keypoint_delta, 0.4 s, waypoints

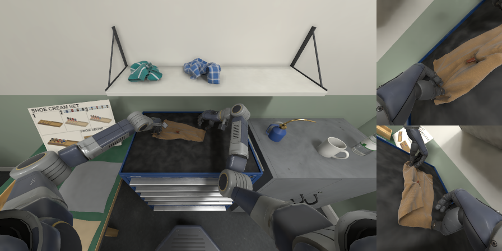R 90 535 517, -22 96 15, -79 -27 55, 28, tips 15 25 125, 21 68 125, 4 69 125, -12 69 121, -27 71 109. L -175 566 492, 1 100 4, -14 4 -99, 0, tips 15 -42 126, 21 -57 126, 3 -51 127, -12 -47 122, -28 -49 109. Base. Head 0 46. Camera 1548, 0 72 70, 100 0 0

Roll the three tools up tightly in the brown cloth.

R500500500497499503504501498t500500500i500500500m500500500r500500500l500500500 L500501500t501484495i499509497m501507497r500500500l500500500 B500500500
